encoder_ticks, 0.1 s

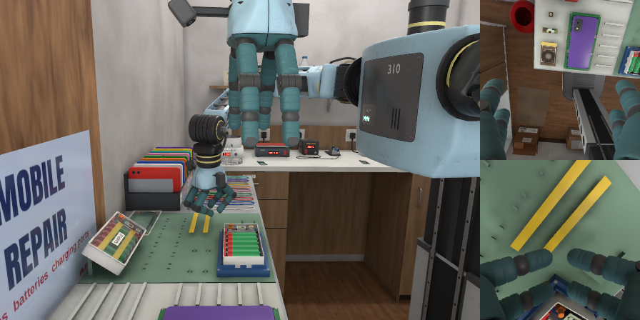R joints 93 46 -114 107 -95 76 25, 437 -206 43, -4 -11 -99, -81 -58 10, 12, tips 19 -14 109, 19 14 109, -19 14 109, -19 -14 109. L joints 119 62 -93 113 -68 106 -37, 402 250 315, 0 0 -100, 0 -100 0, 112, tips 19 66 131, 19 -66 131, -19 -66 131, -19 66 131. Torso joints 785. Base. Camera 467 617 351, -12 -97 -20, -99 12 1
3111,2572,757,3261,964,2910,2335,12,19,-14,109,19,14,109,-19,14,109,-19,-14,109,3403,2758,990,3331,1271,3249,1627,112,19,66,131,19,-66,131,-19,-66,131,-19,66,131,785,0,0,2048

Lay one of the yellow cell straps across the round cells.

3118,2585,748,3269,935,2930,2471,12,19,-15,109,19,15,110,-19,15,109,-19,-15,109,3403,2758,990,3332,1271,3249,1628,112,19,66,131,19,-66,131,-19,-66,131,-19,66,131,785,0,0,2048
